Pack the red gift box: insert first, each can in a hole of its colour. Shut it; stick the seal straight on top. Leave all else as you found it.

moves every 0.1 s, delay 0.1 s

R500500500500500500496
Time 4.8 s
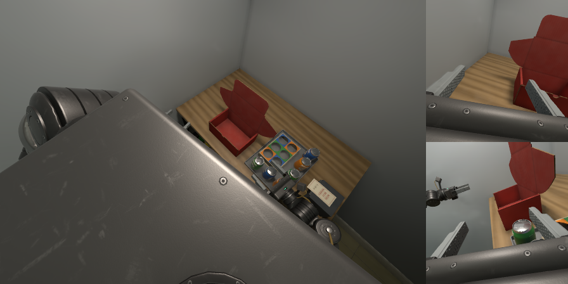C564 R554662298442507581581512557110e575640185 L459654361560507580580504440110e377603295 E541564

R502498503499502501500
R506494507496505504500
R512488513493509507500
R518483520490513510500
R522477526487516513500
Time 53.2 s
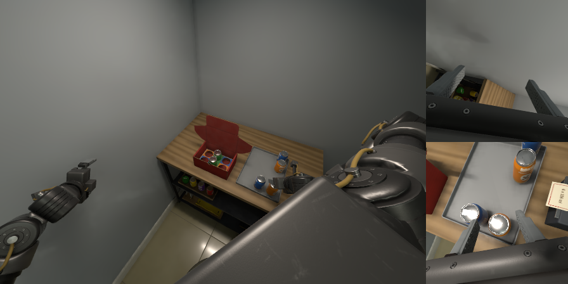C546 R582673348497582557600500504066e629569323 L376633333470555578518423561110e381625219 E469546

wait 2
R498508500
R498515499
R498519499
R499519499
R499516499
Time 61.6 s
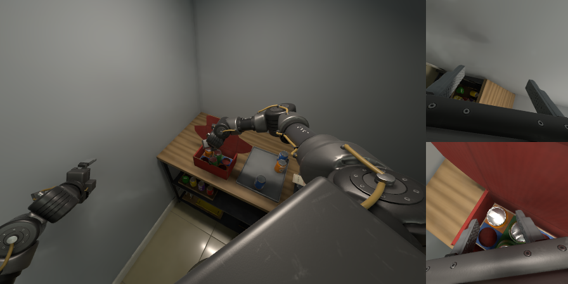C546 R497671405486581556597500525066e564583358 L376633333470555578517423561110e381625219 E469546

R543502470
R542503470499499500500
R541502470
R541501471
R542502470
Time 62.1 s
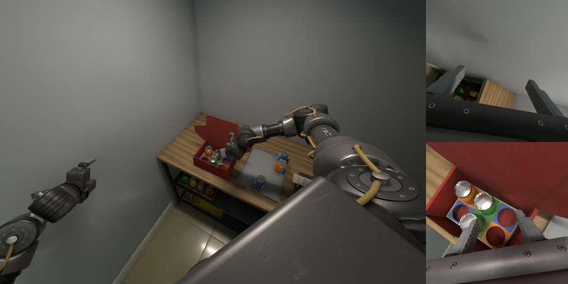C546 R521672388485582555597500526066e592581351 L376633333470555578517423561110e381625219 E469546

R543502470e539490481
R542501471
R541501471
R541501470500499500500
R541501470
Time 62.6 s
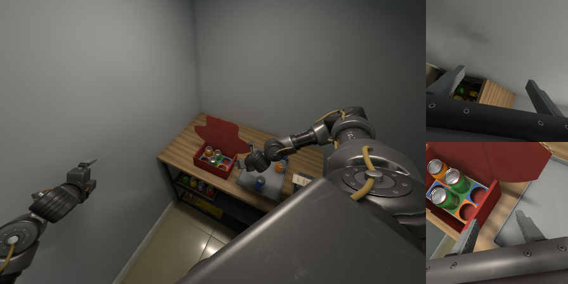C546 R544673372485582555597500526066e612576339 L376634333470555578517423561110e381625218 E469546

R540501471
R537501474
R530501479
R522501485
R513500490
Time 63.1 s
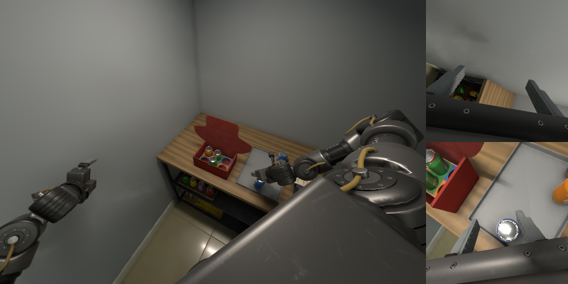C546 R562673359485582555596500526066e623572329 L376633333470555578518423561110e381625219 E469546

R505500496
R501500500
hold
hold
R499508500
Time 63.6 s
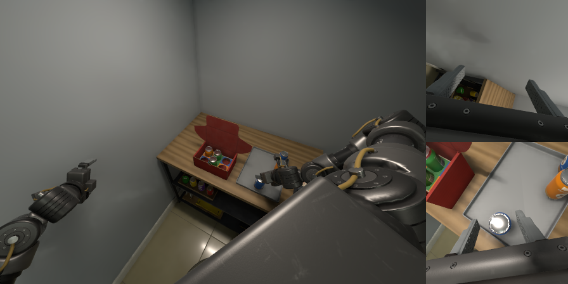C546 R565673357485582555596500526066e626571327 L376634333470555578517423561110e381625218 E469546

R499516500
R499520500
R500519500
R500517500
R500513499
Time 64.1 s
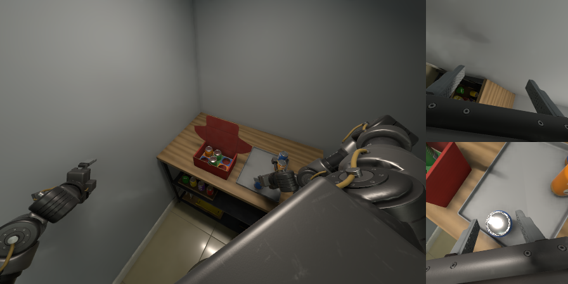C546 R565682357485582555596500527066e622577329 L376634333470555578517423561110e381625218 E469546

R500507499
R500503500
hold
R499500500500500500494
hold
